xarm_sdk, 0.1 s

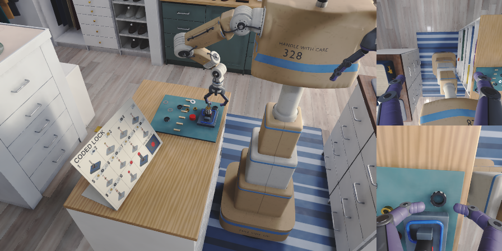R -86 -370 36, 0 0 -100, 1 100 0, 48, tips 0 -32 130, 0 32 131. L 396 82 616, 1 0 -100, 0 -100 0, 126, tips 0 75 146, 0 -74 147. Base. Camera 1119 -257 1062, -69 -16 -70, -22 98 -1
right.set_servo_cartesian([-85.5, -370.3, 36.5, 179.9, 0.0, 179.2])
right.set_gripper_position(322)
right.move_thumb(0.0, -32.4, 130.3)
right.move_index(0.0, 32.0, 130.8)
left.set_servo_cartesian([396.1, 82.4, 615.9, -180.0, -0.7, -0.1])
left.set_gripper_position(850)
left.move_thumb(0.0, 74.5, 146.0)
left.move_index(0.0, -74.1, 146.5)
base.move(0.0, 0.0, 0.0)

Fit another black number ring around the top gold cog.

right.set_servo_cartesian([-85.9, -370.4, 27.5, 179.9, 0.0, 179.2])
right.set_gripper_position(282)
right.move_thumb(0.0, -28.4, 130.3)
right.move_index(0.0, 27.0, 130.8)
left.set_servo_cartesian([396.0, 82.2, 616.0, -180.0, -0.7, -0.1])
